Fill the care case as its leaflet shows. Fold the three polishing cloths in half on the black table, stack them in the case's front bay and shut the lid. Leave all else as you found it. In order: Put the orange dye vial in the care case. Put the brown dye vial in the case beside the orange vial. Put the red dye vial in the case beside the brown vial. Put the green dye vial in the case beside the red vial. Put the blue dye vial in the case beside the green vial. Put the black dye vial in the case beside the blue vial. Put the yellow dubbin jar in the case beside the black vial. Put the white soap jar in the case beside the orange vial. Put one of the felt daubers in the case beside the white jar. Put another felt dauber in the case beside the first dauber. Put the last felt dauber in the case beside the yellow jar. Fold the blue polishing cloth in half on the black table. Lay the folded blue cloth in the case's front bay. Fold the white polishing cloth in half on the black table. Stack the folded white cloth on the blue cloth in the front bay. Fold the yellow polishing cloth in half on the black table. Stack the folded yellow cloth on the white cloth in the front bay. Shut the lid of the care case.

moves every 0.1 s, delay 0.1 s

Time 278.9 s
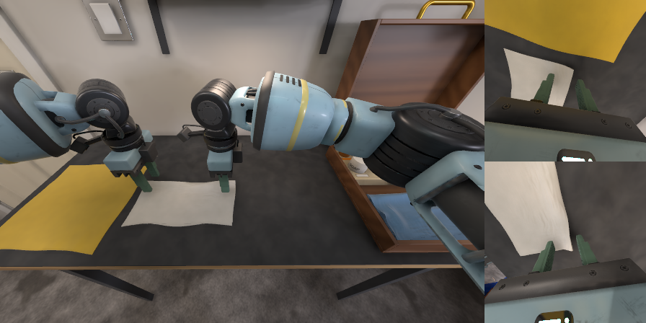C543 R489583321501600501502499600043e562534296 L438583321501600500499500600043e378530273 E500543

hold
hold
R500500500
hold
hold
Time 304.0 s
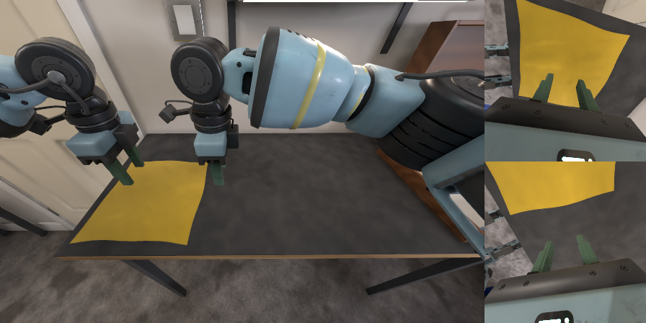C543 R487569315501600501501499600045e559525295 L436569315500600501500499600046e374524269 E500543

B501527500
B501525500
B501523500
B501521500
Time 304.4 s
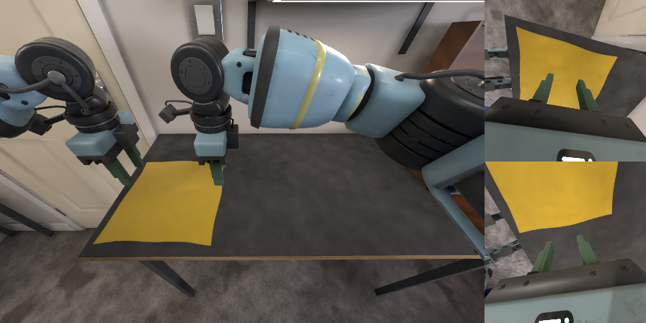C543 R487569315501600501501499600045e559525295 L436569315500600501500499600046e374524269 E500543

B500518500
B500516500
B500514500
B501512500
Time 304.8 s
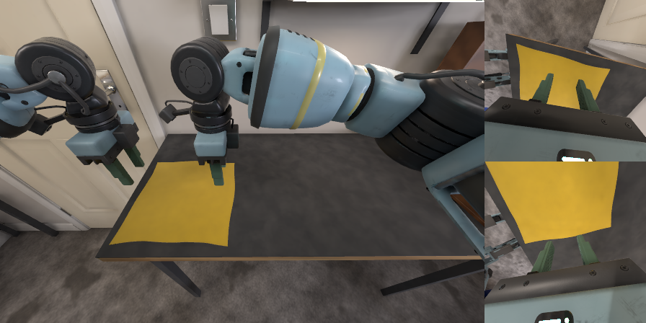C543 R487569315501600501501499600045e560525295 L436568315500600501500499600046e375524269 E500543

B501510500
B500508500
B500505500
B500503500
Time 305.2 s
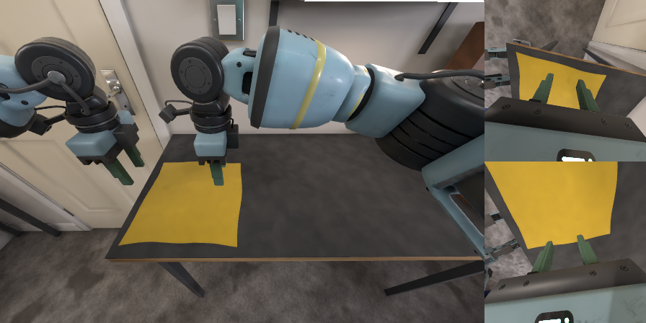C543 R487569315501600501501499600045e560525295 L436569315500600501500499600046e375524269 E500543

hold
hold
hold
R502502500 L501502500
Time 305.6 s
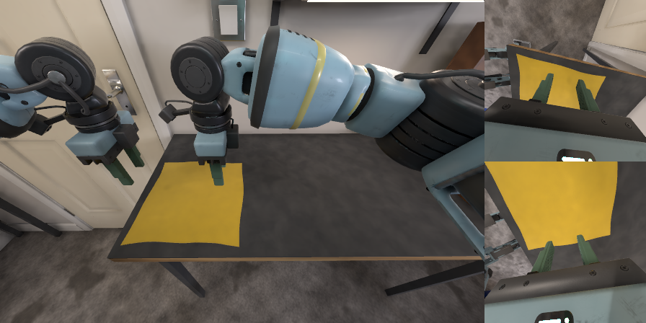C543 R487569315501600501501499600045e560525295 L436569315500600501500499600046e375524269 E500543

R503504500 L503504500
R506509499 L506509500
R508513499 L508513500
R509517499500501500500 L509517500
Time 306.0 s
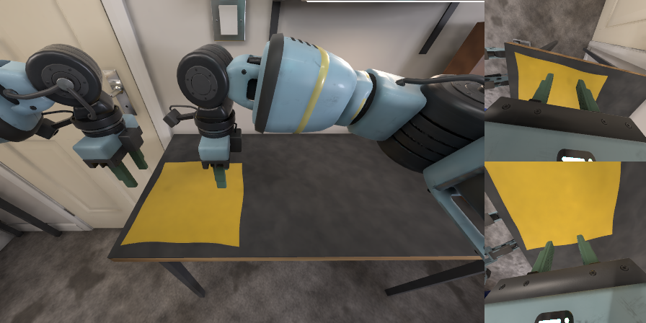C543 R490573315501600501501499600045e563527296 L438572315500600501500499600046e376525271 E500543

R509519499 L509519500500501500500
R508521499 L508521500
R506521499 L506522500
R505519500 L504520499
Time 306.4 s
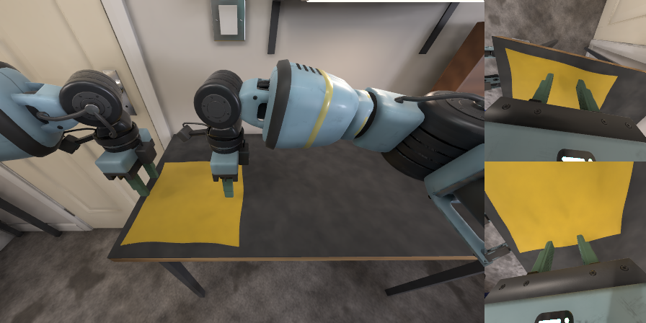C543 R493582314501600501502499600045e567533296 L442581315500600501501499600046e378529273 E500543

R503516501 L502516500
R501512500 L501511500
R501507500 L500507500
hold
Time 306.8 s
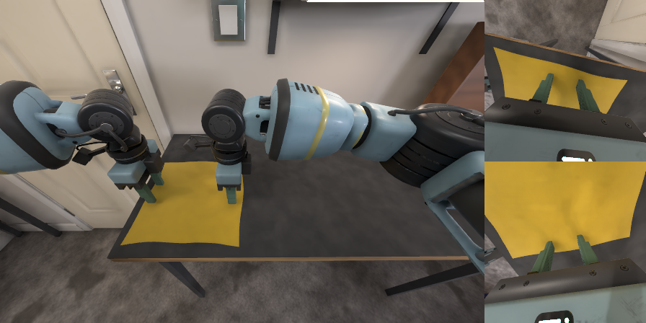C543 R494587314501600501502499600045e568536296 L443587315500600501501499600046e378531274 E500543

hold
hold
R499503499e499499500 L501502500
R499505499e499499500 L501505500
R499505500 L500505500
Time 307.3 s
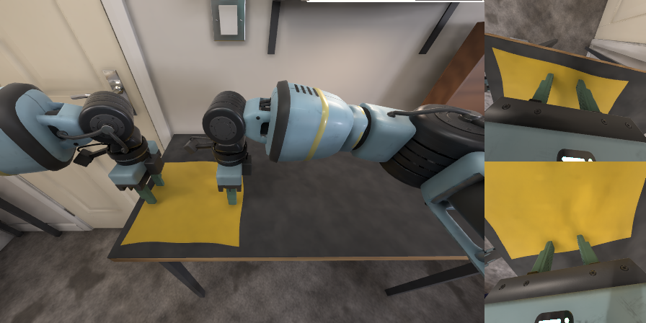C543 R494588314501600501502499600045e568536296 L443587315500600501501499600046e378531274 E500543

R500504500 L500504500
R500504500 L500503500
R500504500 L500503501
L500504501
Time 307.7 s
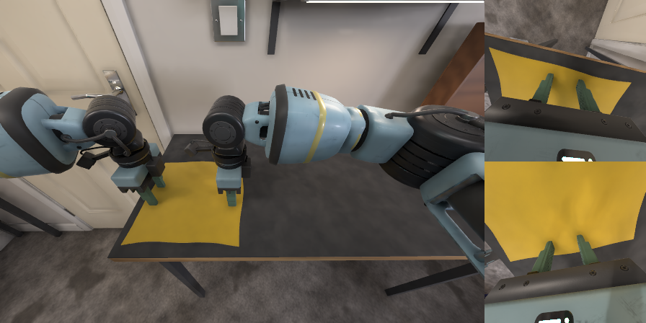C543 R494589315501600501502499600045e568536297 L443589316500600501501499600046e378532274 E500543

hold
hold
R500504500500500500495 L500504500500500500495
hold
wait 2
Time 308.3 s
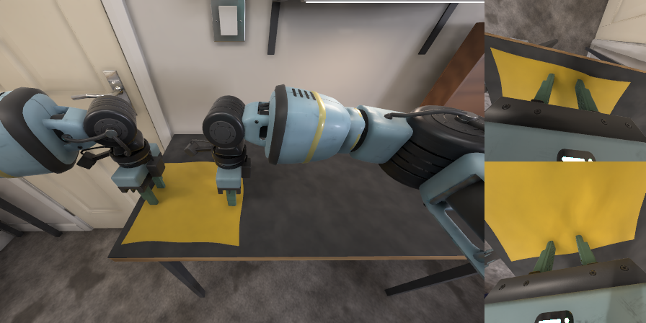C543 R494589314501600500502500600041e568536297 L443589315500600501501499600042e378532274 E500543

R500504501500500500494 L500504501500500499494
hold
L500504501500500500500
hold
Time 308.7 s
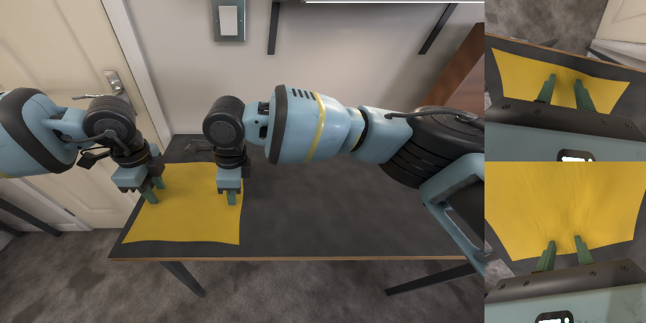C543 R494589314501600500502500600036e568536297 L443589315500600501501499600037e378532274 E500543

R500504501501500500494 L500504502500500500494
hold
hold
hold
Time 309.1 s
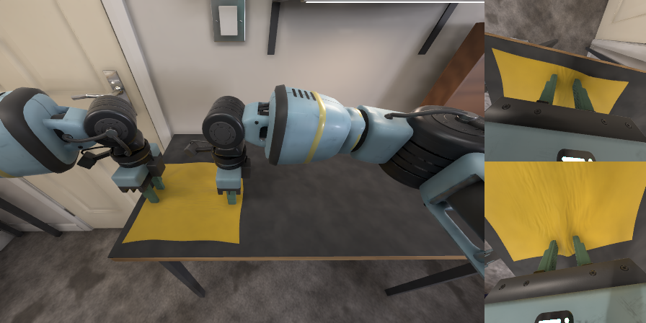C543 R494589314501600501502499600030e568536297 L443589316500600501501499600031e378532275 E500543

R500504502500500500495 L500503501500500500494
hold
hold
hold
R501504502501500500494 L500504501500500499494
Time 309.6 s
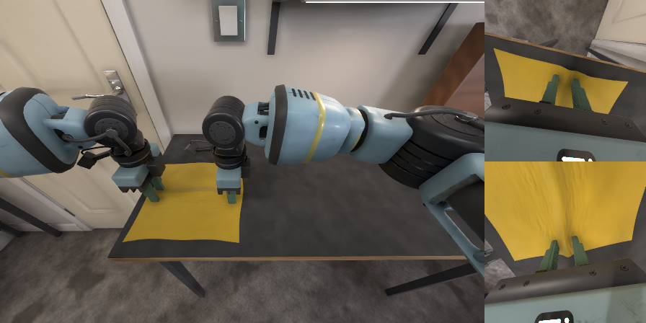C543 R494589314501600500502500600026e568536297 L443589316500600501500499600026e378532275 E500543

hold
hold
hold
R500504502500500500494 L499504501500500500494
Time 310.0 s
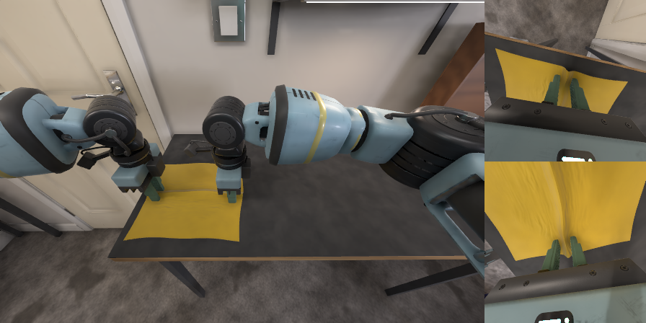C543 R494589314500600501502499600021e568536297 L443589316500600501500499600021e378532274 E500543

Le500497499
hold
hold
R501504502501500500492 L499504500499500500492
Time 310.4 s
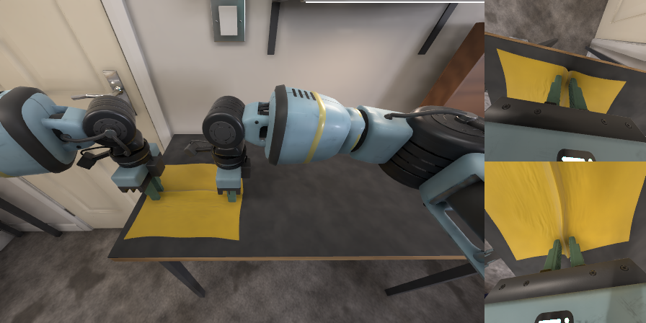C543 R493589314500600500502500600016e568536297 L443589316501600501500499600016e378531274 E500543

hold
hold
hold
L500504500500500501495
hold
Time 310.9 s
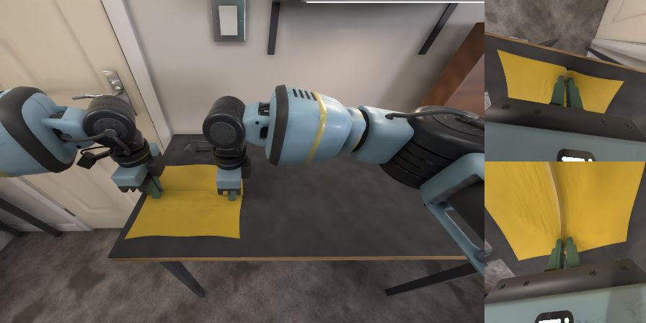C543 R494589314500600501502499600007e568536297 L443589316501600501500499600003e378531274 E500543

hold
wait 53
R501503503 L500503500
R501502503 L500501500
R500501502500501500495
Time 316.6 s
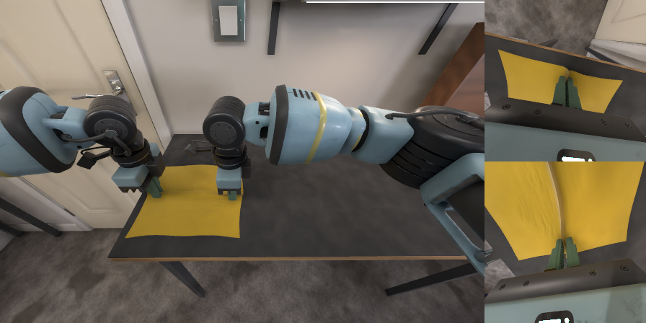C543 R494589314500600501502499600007e568536297 L443588316500600501500499600003e378531274 E500543

R500500502 L500500500
R500499501 L500499500
R501498500 L500497500
R501495500 L500495500
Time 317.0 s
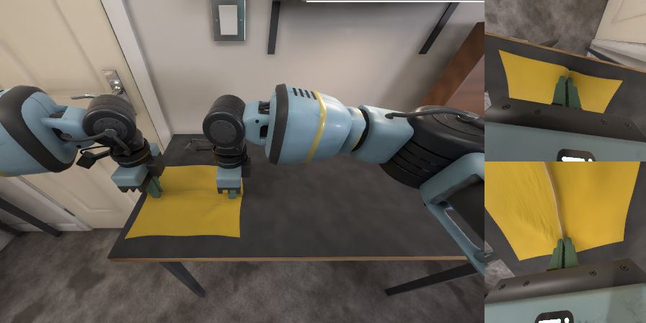C543 R494588314500600501503499600002e568536296 L443588315500600501500499600003e378531274 E500543

R500493499 L500494499
R500491498 L499491499
R500490498 L499489498
R500493499 L500493499
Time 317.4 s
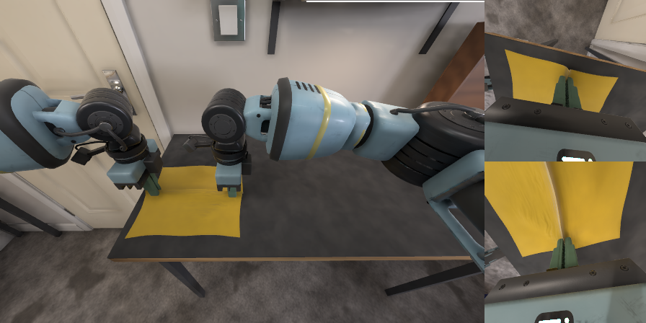C543 R494585314500600501502499600002e569534296 L443584315500600501500499600003e378529273 E500543

hold
hold
hold
hold
R500498500 L500498499
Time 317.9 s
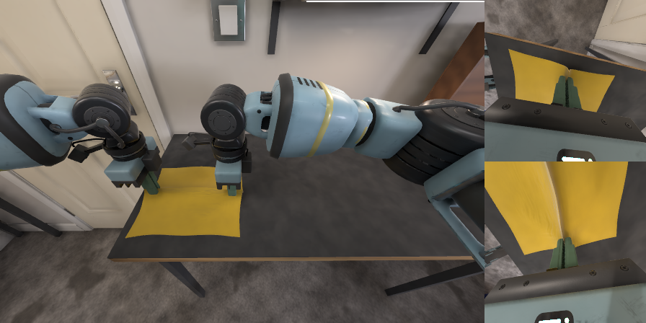C543 R494584313500600501503499600002e568534296 L443584315500600501500499600003e378529273 E500543

R500495500 L500495499
R500490499500499499500 L499490499
R500486498 L499486497
R500482496 L499482495
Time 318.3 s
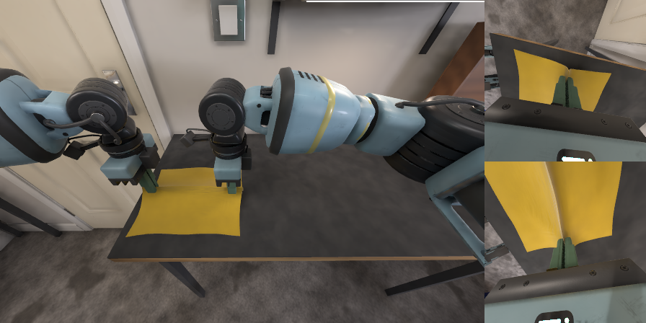C543 R494580313501600501502499600002e568532296 L443580314500600501500499600003e378527273 E500543

R501480494e500486498 L500480493499501500500e499496498
R501479492 L500480491e498490495
R500480490 L499481489
R500482487 L500481487
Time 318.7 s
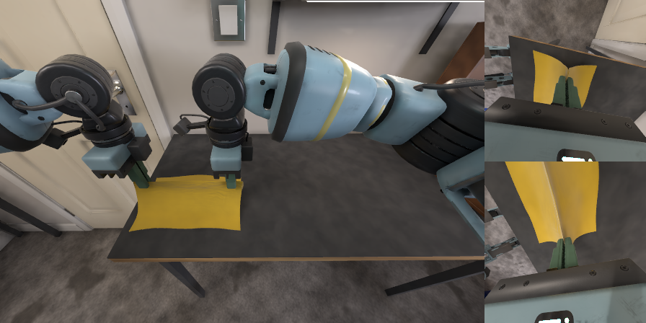C543 R494571309501600501502499600002e568526295 L442570310500600500501500600003e377523271 E500543

R500482485 L500482486
R500483484 L500483485
R500484484 L499484485
R500485484 L499485484
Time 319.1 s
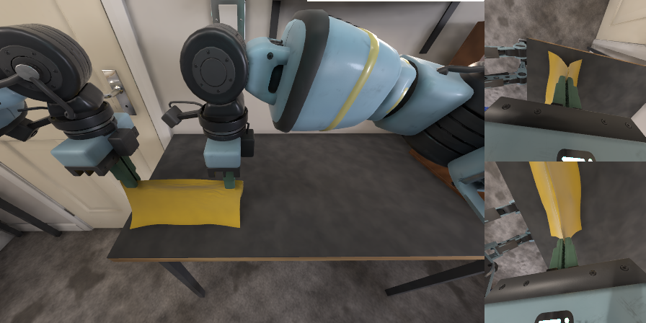C543 R494564303501600501502499600002e568523294 L442564304500600500501500600003e376521269 E500543

R500486483e499488497 L500485483
R500487482 L500486482
R500487482 L500487482
R500489483 L499490483
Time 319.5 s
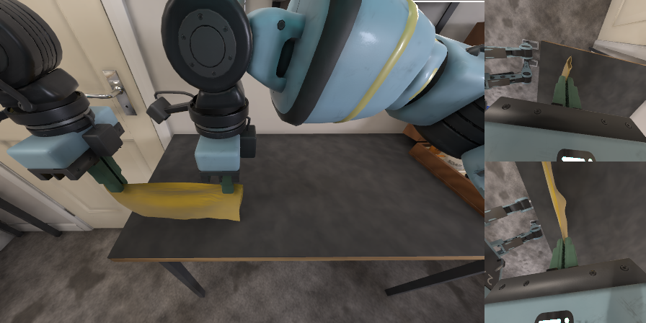C543 R493557295501600501502499600002e568518293 L442557296500600501501499600003e374518265 E500543

R500492486 L499492486
R500495490 L500495490
R500497494 L500497494
hold
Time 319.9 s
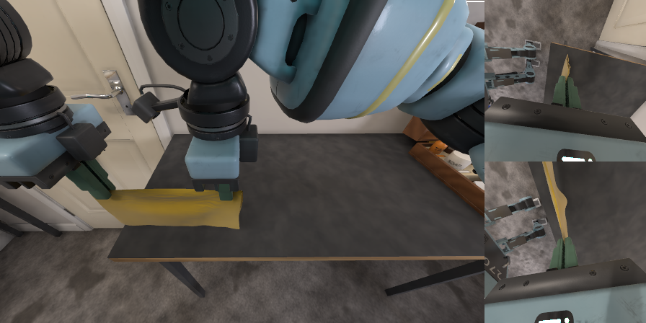C543 R493555290501600501502499600002e568516293 L442555291500600500501500600003e372517263 E500543

hold
R500500500 L500500500
hold
hold
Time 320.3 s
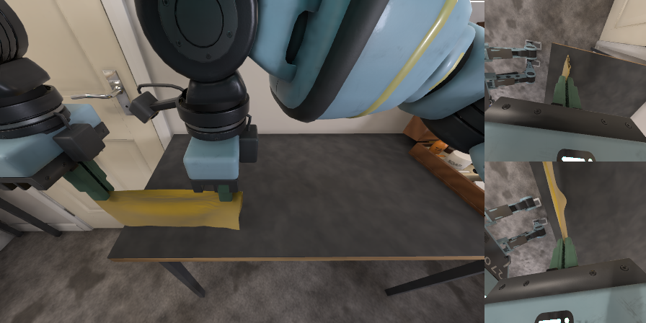C543 R493555290501600501502499600002e568516293 L442554291500600500501500600003e373517263 E500543

hold
hold
hold
hold
